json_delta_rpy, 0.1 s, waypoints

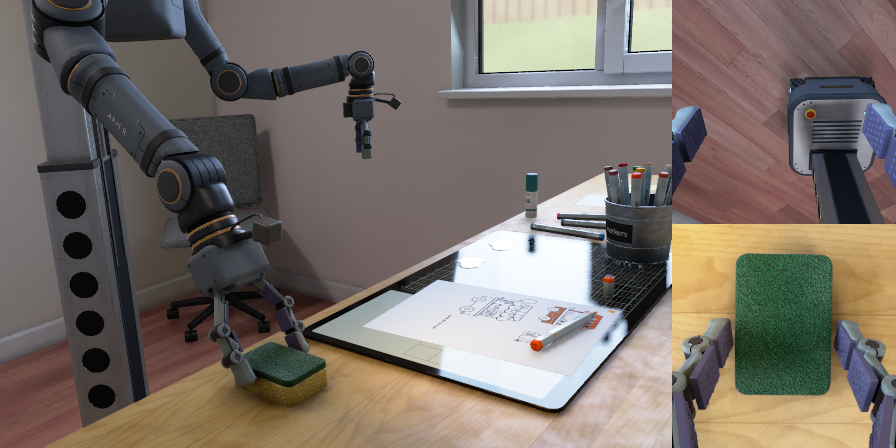R 295 -740 781, 35 -36 -87, -71 -70 0, 74. L 532 216 869, 0 0 -100, 0 -100 0, 106. Camera 327 -1429 1109, 7 97 -24, 99 -9 -6

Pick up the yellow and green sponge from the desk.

{"right": {"position": {"x": -0.7, "y": 0.0, "z": 0.5}, "rotation": {"roll": 0.0, "pitch": -0.1, "yaw": 0.1}, "grip": 0.40}, "left": {"position": {"x": 0.0, "y": -0.1, "z": -0.2}}}
